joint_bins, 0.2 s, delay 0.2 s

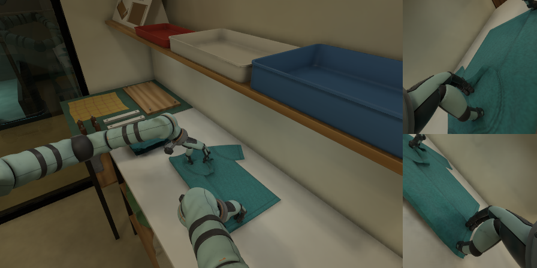R joints 112 46 -95 94 -152 75 -109, 667 -62 18, 13 -1 -99, 99 -4 13, 34, tips 13 14 103, 18 61 105, 4 61 105. L joints 75 48 -34 71 81 -71 24, 741 211 17, 8 -4 -100, -90 42 -9, 37, tips 13 -13 104, 18 -61 105, 3 -65 105. Torso joints 95. Base. Camera 373 -345 609, 47 67 -57, 82 -58 -1

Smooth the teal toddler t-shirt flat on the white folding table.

128 127 129 124 132 126 125 151 128 127 128 128 130 128 128 129 128 130 126 128 124 129 127 126 165 128 130 127 128 126 128 128 127 128 128 128 128 128
